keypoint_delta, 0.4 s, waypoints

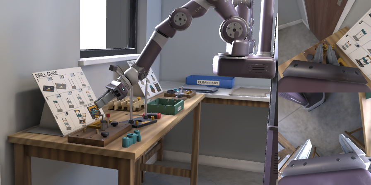R 611 101 2019, 0 100 0, -81 0 59, 94. L -160 259 1402, -73 59 -35, -43 0 90, 16. Base. Camera 407, 0 15 99, 100 -2 0

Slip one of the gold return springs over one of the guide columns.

R501500500499500501499500501 L557408569495500537478500541 B500500500
